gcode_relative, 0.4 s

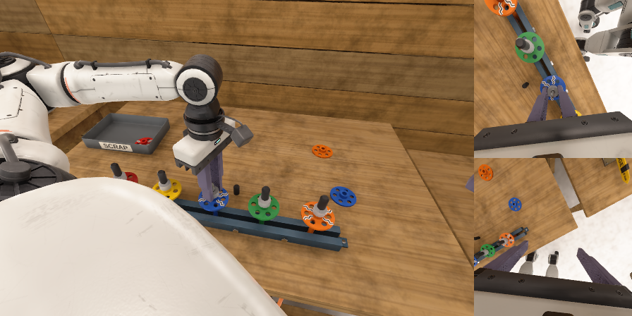R 503 -70 293, 0 0 -100, 0 -100 0, 128. L 296 345 122, 0 0 -100, -95 -30 0, 25. Base. Head 49 42. Camera 125 63 514, 49 56 -67, 75 -66 0

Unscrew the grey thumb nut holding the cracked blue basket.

T2 G91 G1 X-0.3 Y0.0 Z-0.7 A0.0 B0.0 C-8.4 S39.2
